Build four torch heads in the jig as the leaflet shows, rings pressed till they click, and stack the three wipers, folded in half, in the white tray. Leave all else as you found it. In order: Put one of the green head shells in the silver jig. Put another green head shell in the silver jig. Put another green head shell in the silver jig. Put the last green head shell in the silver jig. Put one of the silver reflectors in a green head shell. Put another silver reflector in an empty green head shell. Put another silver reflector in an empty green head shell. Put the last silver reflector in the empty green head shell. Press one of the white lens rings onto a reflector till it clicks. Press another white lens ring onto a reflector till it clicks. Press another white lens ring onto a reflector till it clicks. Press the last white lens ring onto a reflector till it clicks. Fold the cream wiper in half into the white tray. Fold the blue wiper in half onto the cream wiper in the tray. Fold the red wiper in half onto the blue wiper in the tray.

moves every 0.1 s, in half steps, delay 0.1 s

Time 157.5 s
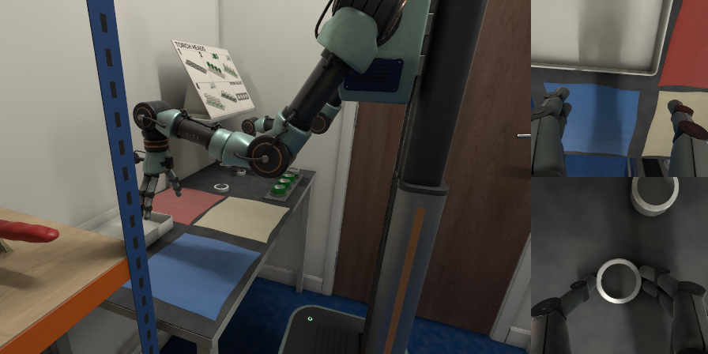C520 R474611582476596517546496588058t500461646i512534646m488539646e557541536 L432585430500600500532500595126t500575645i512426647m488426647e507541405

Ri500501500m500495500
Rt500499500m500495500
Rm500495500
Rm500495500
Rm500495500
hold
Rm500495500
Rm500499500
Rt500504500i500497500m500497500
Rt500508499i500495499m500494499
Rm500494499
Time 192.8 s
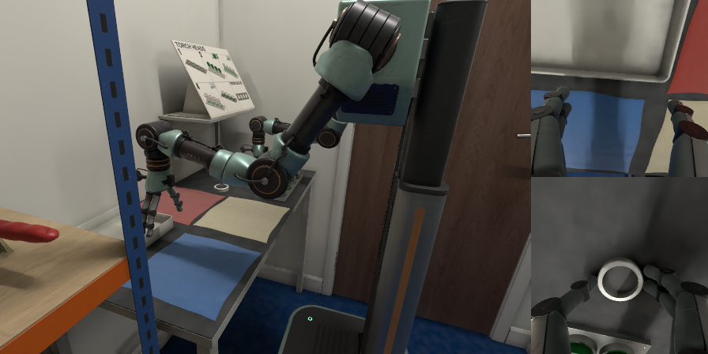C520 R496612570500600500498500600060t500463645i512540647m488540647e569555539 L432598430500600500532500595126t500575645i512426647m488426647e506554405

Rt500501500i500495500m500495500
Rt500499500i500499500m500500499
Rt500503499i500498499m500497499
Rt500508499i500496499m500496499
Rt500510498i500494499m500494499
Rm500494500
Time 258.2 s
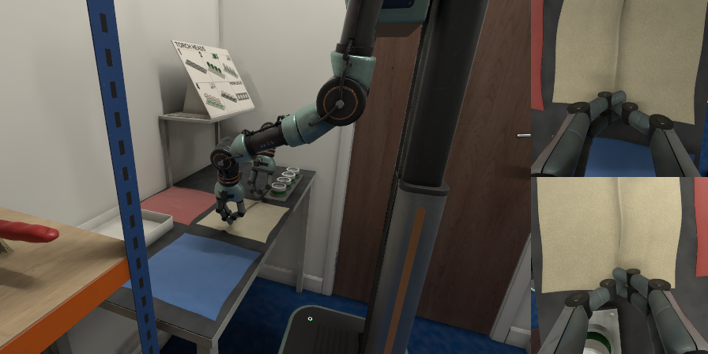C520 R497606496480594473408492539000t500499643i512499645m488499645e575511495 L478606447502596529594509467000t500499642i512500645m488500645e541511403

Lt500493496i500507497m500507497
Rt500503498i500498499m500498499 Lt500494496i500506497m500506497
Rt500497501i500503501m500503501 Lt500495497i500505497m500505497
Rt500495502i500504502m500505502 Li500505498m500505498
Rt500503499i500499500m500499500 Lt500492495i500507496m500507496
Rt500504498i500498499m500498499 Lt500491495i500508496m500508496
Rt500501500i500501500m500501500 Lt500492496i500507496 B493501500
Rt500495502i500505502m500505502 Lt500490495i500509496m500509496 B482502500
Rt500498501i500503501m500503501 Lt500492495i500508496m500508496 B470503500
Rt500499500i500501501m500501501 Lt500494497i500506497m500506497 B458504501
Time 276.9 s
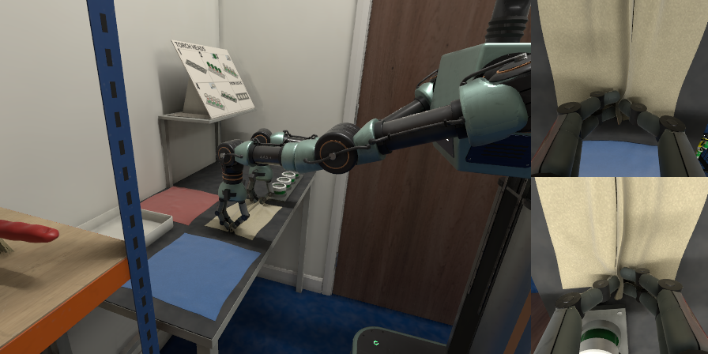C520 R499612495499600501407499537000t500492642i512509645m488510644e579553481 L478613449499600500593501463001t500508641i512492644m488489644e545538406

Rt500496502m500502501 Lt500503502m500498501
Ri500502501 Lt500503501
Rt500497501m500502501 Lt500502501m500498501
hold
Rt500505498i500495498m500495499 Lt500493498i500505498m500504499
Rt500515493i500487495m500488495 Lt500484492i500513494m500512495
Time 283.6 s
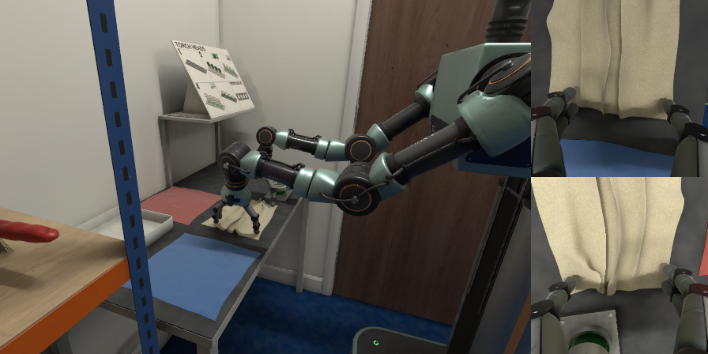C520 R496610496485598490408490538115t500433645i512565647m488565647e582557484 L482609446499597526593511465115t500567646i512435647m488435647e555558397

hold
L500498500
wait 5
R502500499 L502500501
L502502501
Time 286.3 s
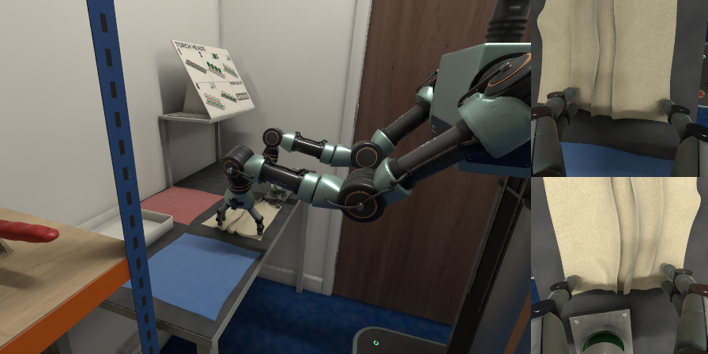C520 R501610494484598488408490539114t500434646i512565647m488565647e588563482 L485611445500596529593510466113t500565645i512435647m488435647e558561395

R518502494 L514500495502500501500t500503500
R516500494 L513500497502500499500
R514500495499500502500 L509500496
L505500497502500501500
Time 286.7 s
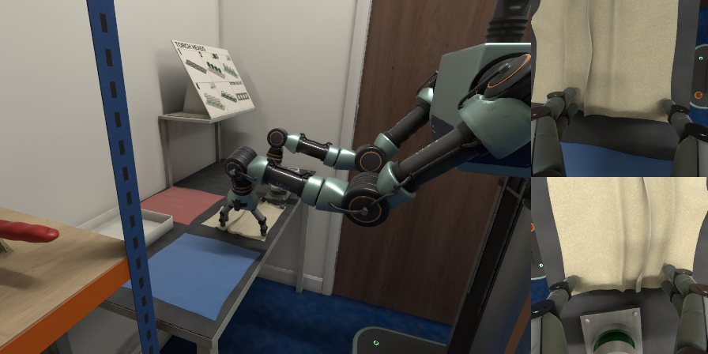C520 R505610493484598487408490539114t500434646i512565647m488565647e591565480 L488611444501595530593510466115t500567646i512435647m488435647e560563395

R504500499
hold
hold
R500496500 L500496500499500502500
R496488501501500502500t500497499 L498490501499500504500
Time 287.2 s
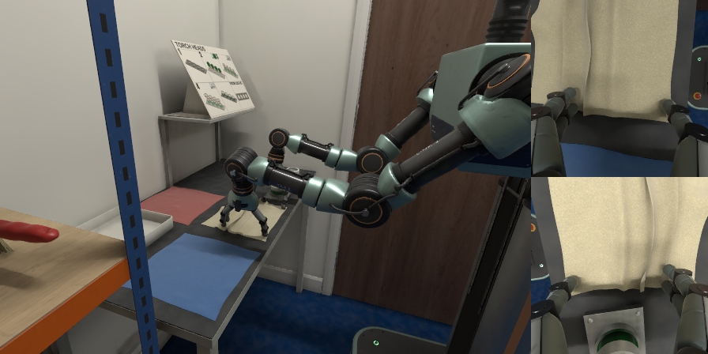C520 R506610493483598487408490539115t500433646i512565647m488565647e592566480 L488611444502595531594510466115t500567646i512435647m488435647e560564394

R489480503503500505500 L491482504
R481478507503500505500t500501500 L486480507499498504500t500499500
R472484511 L477484508497498503500
R468494512502502501500 L472494511497500503500
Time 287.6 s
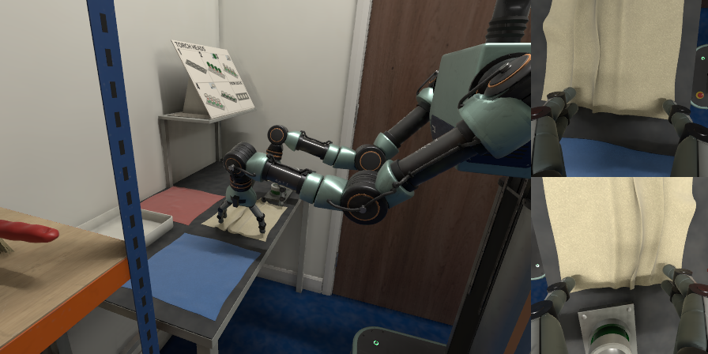C520 R502607494481597488409487539116t500432645i512565647m488565647e590565480 L485608445499595530594511466116t500568645i512435647m488435647e559562395

R475502508 L477502508
R484508504502500501500 L486508505
R496510501 L496510501
R500510500 L501508498
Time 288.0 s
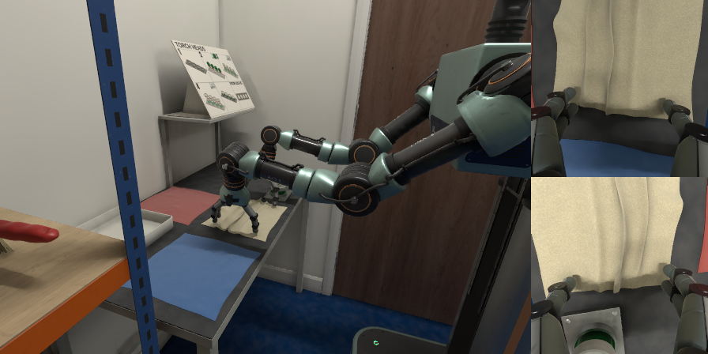C520 R497609496481598489409487539115t500433645i512565647m488565647e586560483 L481609447498596529593512466115t500567645i512435647m488435647e554558396

R502508499 L502506499
R502504499 L502504499
R507500498499500502500 L504500499
R511500497t500501501 L507500498
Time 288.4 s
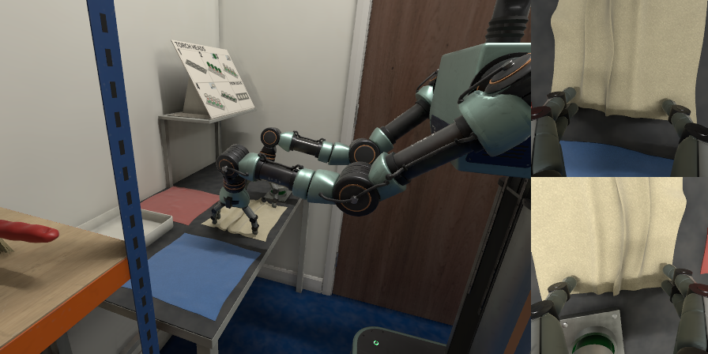C520 R497610496481598489409487539115t500433645i512565647m488565647e586560483 L481610447498596529593512466115t500567645i512435647m488435647e554558396

R516500494 L511500497502500501500
R520500493498500501500 L514500495
R525502492 L516502494502500499500
R523502492t500497499 L516502494502500499500
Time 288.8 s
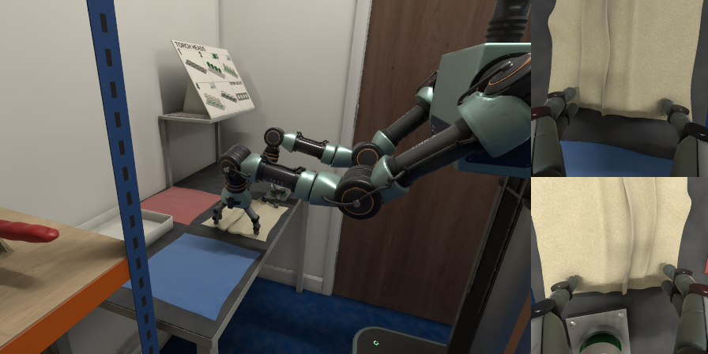C520 R500610495480597488409486539113t500435646i512565647m488565647e588563482 L482610446498596530593512466113t500565646i512435647m488435647e556559396

R523502492498500501500 L514502493t500502500
R523502492t500496499 L514500493502500501500
R522502494 L516502494
R522502494498500501500 L516502494502500499500t500503499
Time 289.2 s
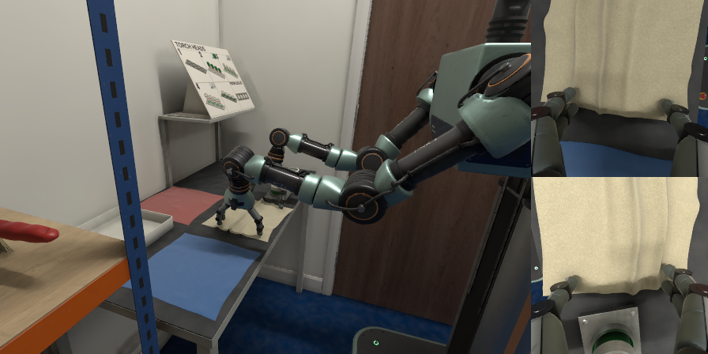C520 R504610493480597487409486539114t500434646i512565647m488565647e592566481 L485610445499595531594512467113t500565646i512435647m488435647e558562395

R523502492t500497499 L514502493504500499500
R522502494t500497499 L514502493
R518502494 L512500495t500503499
R514502495498500501500t500497499 L509500496
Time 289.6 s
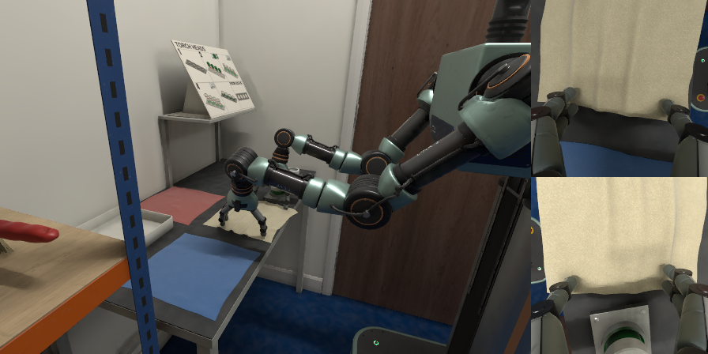C520 R508610492479597486409486540114t500434646i512565647m488565647e596569479 L487610444500594533594512467114t500566646i512435647m488435647e560564394

hold
R505500497500500500500
R504500499
Lt500501500
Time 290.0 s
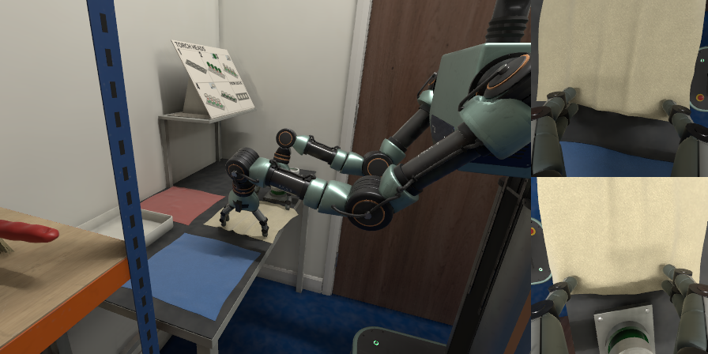C520 R509610492479597485409487540115t500433645i512565647m488565647e597570479 L488611444500594533594512467116t500568645i512435647m488435647e561565394

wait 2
R500496500 L502496501
R498492499 L500490500500500500500
R498486499502498499500t500499500 L499484502t500499500
R496482499t500501501 L498482501498500499500
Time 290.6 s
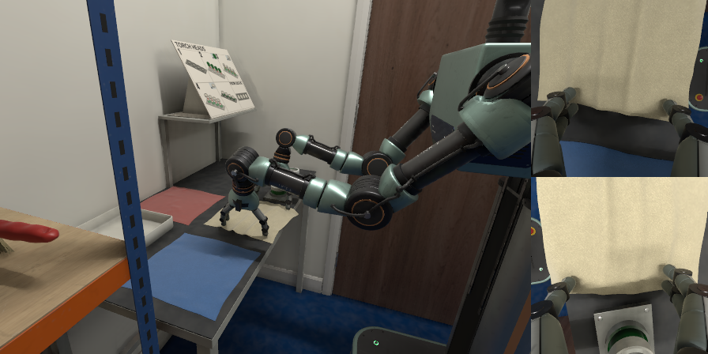C520 R509609492479597485409487540117t500431645i512565647m488565647e597570479 L488610444500595533594511467116t500568645i512435647m488435647e561565394

R496482501501500498500t500502501 L498482501
R498488501 L499486502498502499500
R498490501 L500490500
L500494500
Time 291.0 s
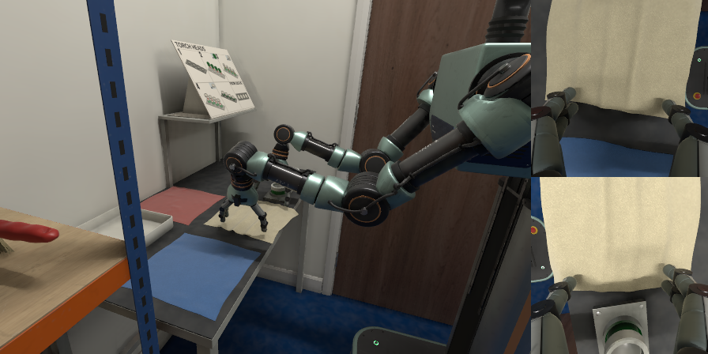C520 R508607492481597485409488539115t500433646i512565647m488565647e594568479 L487607444501595531593510466115t500567645i512435647m488435647e559563395

hold
R502498499
hold
Rt500501500i500499500m500498500 Lt500498500i500501499
R500498500502500499500t500510500i500490500m500490500 L502498501498500501500t500490500i500509499m500509499
R498498501503500497500t500512500i500488500m500488500 L499498504496500501500t500488500i500511499m500511499
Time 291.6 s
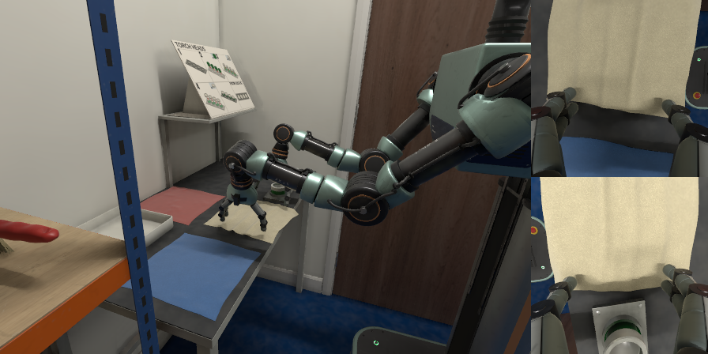C520 R508606492481597486409488539114t500434646i512565647m488564647e594568479 L487606444501595531593510466113t500566645i512435647m488435647e559563395

R495500505506502493500i500488500m500488500 L494498509489502501500t500490500i500512500m500511499
R490502506507504489500t500507500i500488500m500488500 L486498513483502502500t500493500i500513500m500512500
R483502508509506488500i500488500m500488500 L481500518479502503500i500514500m500513500
R481502509512506485500t500505500i500488500m500488500 L478502519474504503500t500495500i500513500m500513500
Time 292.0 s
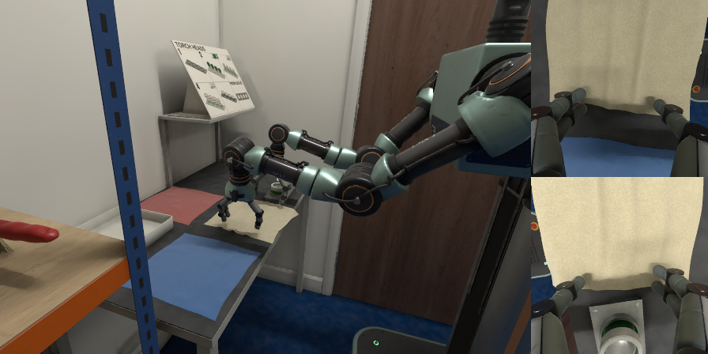C520 R506607493487599490409492541087t500445646i512550647m488550647e591565479 L485607446500598522593508464087t500554645i512450646m488449646e557559398

R481502507512506485500t500507500i500488500m500488500 L480502520474504503500t500494500i500513500m500512500
R484500506512506487500t500509500i500488500m500488500 L483500516479504503500t500492500i500512500m500512500
R490500506508504492500t500509500i500488500m500488500 L489498511483504502500t500491500i500512500m500512500
R495498503505502495500t500509500i500489500m500489500 L494496507489502503500t500491500i500512500m500512500
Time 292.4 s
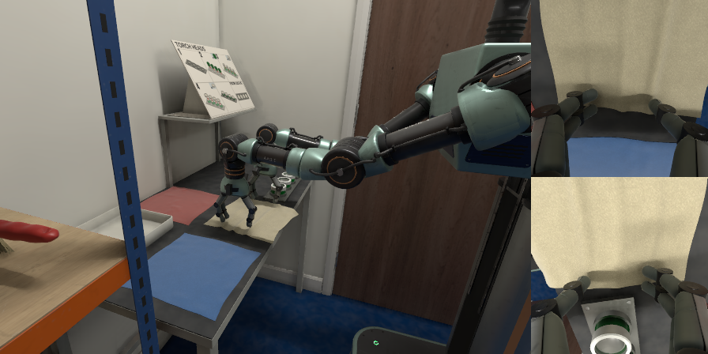C520 R502608495497600499410498544065t500453646i512536647m488536647e583557480 L480608450500600504592502460065t500547645i512465646m488464646e549546405

R499498502t500509500i500495500m500495500 Lt500491500i500504500m500505500
Rt500511500i500495500m500495500 Lt500488500i500504500m500505500
Rt500512500 L503498497500500500500t500488500i500502500m500504500
Rt500504499i500495499m500495499 Li500500501m500501500
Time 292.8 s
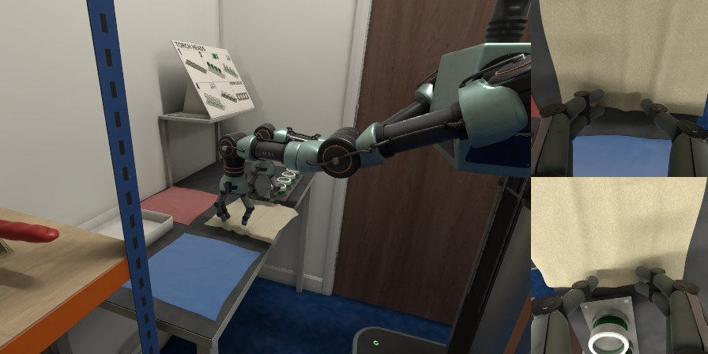C520 R502608496499600501411499545046t500464646i512528647m488528647e581555480 L479608451499600501591502460046t500535646i512473646m488472646e547540407

Rt500502500i500499500m500499500 Lt500492498i500508498m500508498
Rt500505499i500497500m500497500 Lt500496500i500501500m500501500
Rt500515497i500492498m500492498 Lt500491498i500507499m500507499
Rt500504500i500501500m500501500 Lt500501501i500498501m500498501
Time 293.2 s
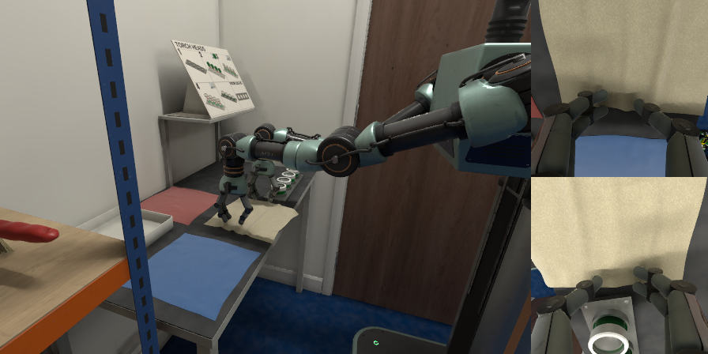C520 R502608496499600501411498545037t500470645i512525647m488525646e581555480 L479608451499600501591501460032t500526645i512477646m488477646e547540407

L505496497t500501501
hold
hold
hold
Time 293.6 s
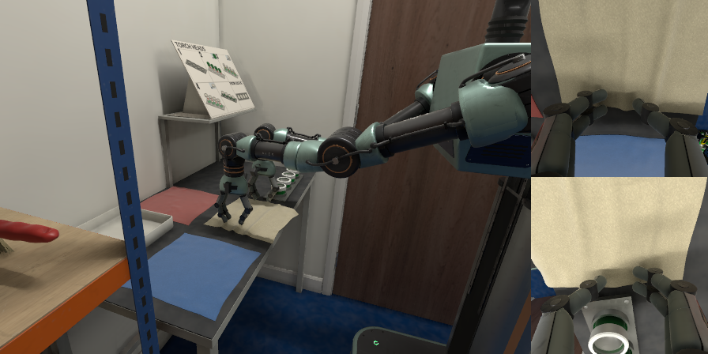C520 R502608496499600501411498545035t500473645i512526646m488526646e581555480 L479608451499600501591501460034t500526646i512476646m488476646e547540407

Rt500499500
B496500500
B488500500
B484500500
B489500500
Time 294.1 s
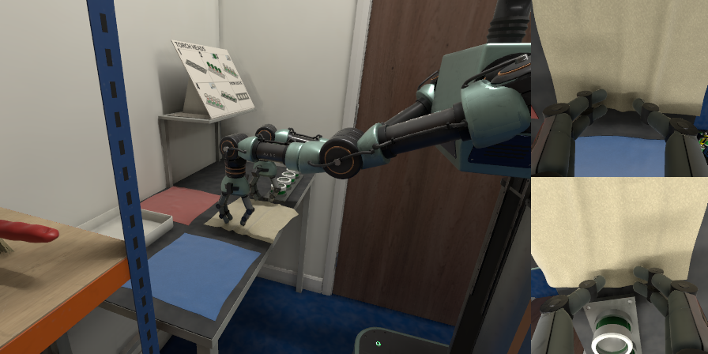C520 R504608495499600501411499545036t500473646i512526646m488526646e583555479 L481608450499600501591501460034t500526646i512475646m488475646e549540406

hold
R496504501501500498500
hold
hold
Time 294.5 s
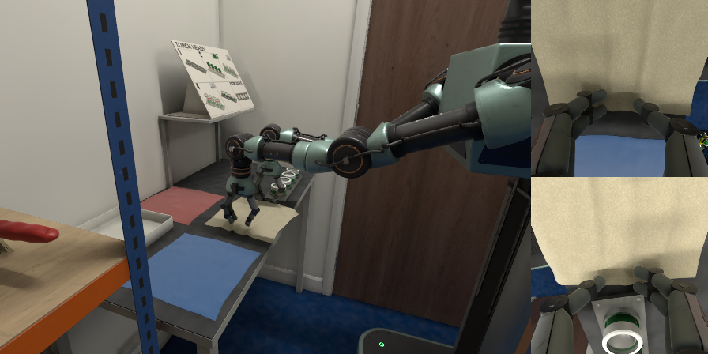C520 R506608494499600501411499545036t500472646i512526646m488526646e585555478 L484608449499600501591501459034t500526646i512475646m488475646e551540405

R507492498
hold
hold
hold
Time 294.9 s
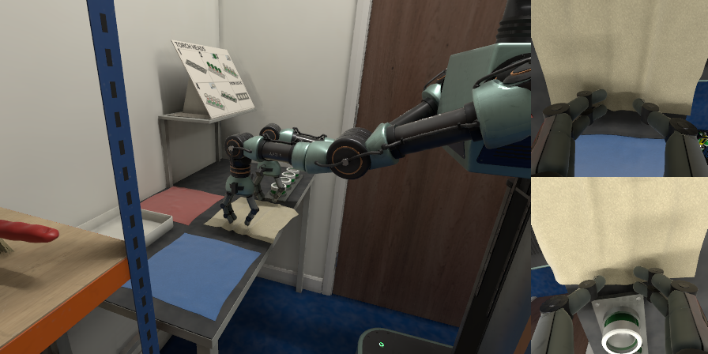C520 R506607494499600501411499545036t500472646i512526646m488526646e585555478 L484607449499600501591502460034t500526646i512475646m488475646e551540405

hold
R502500499 L505498497
L505500497
R503504497 L507506498
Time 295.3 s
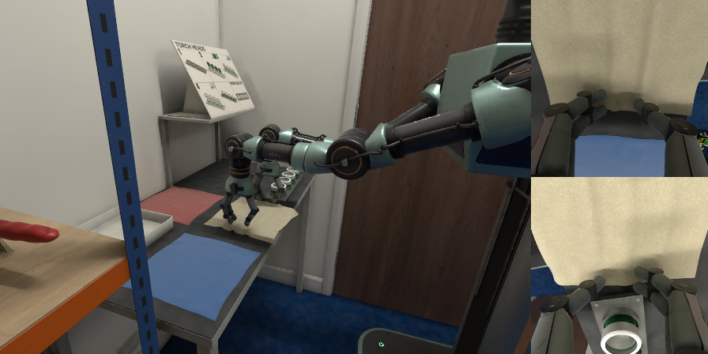C520 R506608494499600501411499545036t500472646i512526646m488526646e585555478 L484608449499600501591501460034t500526646i512475646m488475646e552540405

R502510499 L507508498
R502512499 L507510496
R502510499 L507510496
R502508499 L505510497
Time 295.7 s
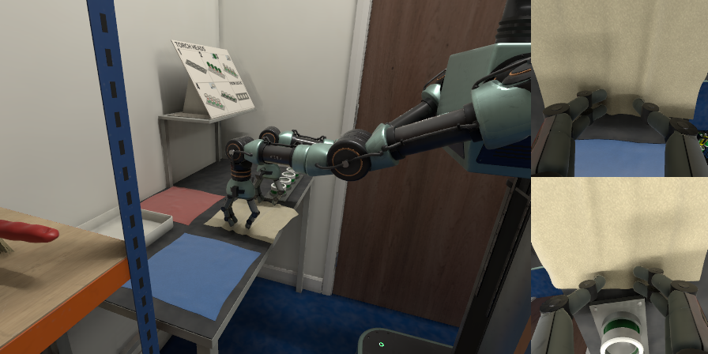C520 R506610494499600501411499545036t500472646i512526646m488526646e585555478 L485610449499600501591501460034t500526646i512475646m488475646e552541405

R502506499 L505506497
R502504499 L503502497
R504502499 L505502497
hold
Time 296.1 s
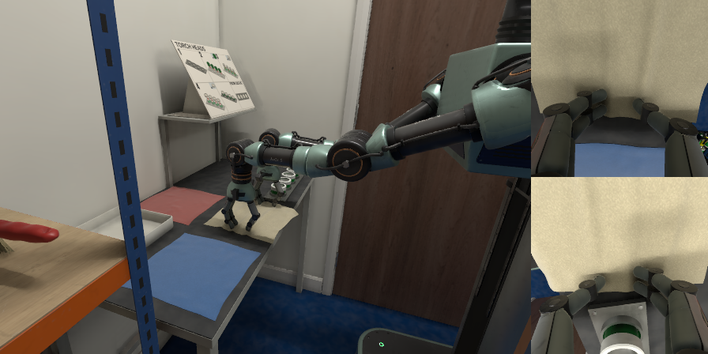C520 R506612494499600501411499545036t500473645i512526646m488526646e585555478 L485612449499600501591501459034t500526646i512475646m488475646e552541405

hold
hold
Rt500508500i500492500m500492500 Lt500491500i500508500m500508500
Rt500512500i500488500m500489500 Lt500488500i500512500m500512500
Rt500512500i500488500m500488500 L502500499t500488500i500512500m500512500
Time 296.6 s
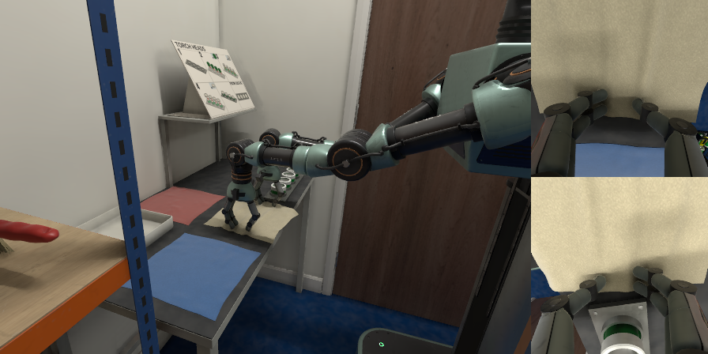C520 R506612494499600501411499545031t500475646i512524647m488524647e586556478 L485612449499600501591501460029t500524646i512478647m488478647e552541405

Rt500502500i500499500m500498500 Lt500488495i500508497m500508497
Rt500512496i500490497m500490497 L501502498501500502500t500476489i500517493m500516493
R502502499500500500500t500522489i500481492m500482493 Lt500472485i500520491m500520491
R502500499t500530484i500475490m500476490 Lt500481491i500515494m500515494
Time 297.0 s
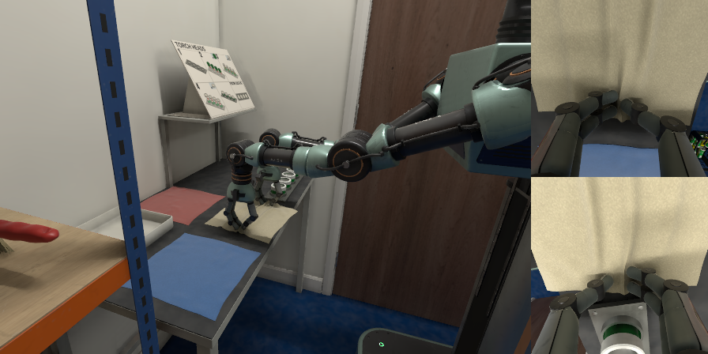C520 R506612494499600501411499545012t500486644i512515646m488515646e586556478 L485613449499600501591502460000t500505640i512493643m488493643e552541405

Rt500521488 L504494499t500489495i500510496m500510497
Rt500515492i500488495m500487495 Lt500491497i500509497m500507498
Rt500512494i500490496m500489496 Lt500494498i500507498m500505499
Rt500515492i500488495m500487495 Lt500491496i500509497m500507497
Rt500518490i500485493m500484493 Lt500482489i500517492m500515492
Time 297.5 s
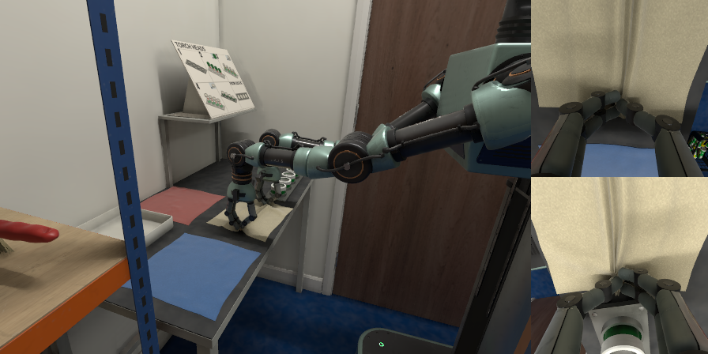C520 R506612494499600501411498545000t500495641i512506644m488508644e586556478 L485612449498600501591502459000t500504642i512493645m488494644e553542405

Rt500519489i500484493m500483492 Lt500480488i500518491m500517492
Rt500520488i500484492 Li500519490m500517491
Lt500480487
Ri500483492m500482492 Lm500517491
hold
Rm500482491 L502496499
R502488499t500521487i500483491e498486501 L502486499e494478500
R502472499m500482491e498470501 L503470497e494464500
R502460501e498458501 L503460497e496454499
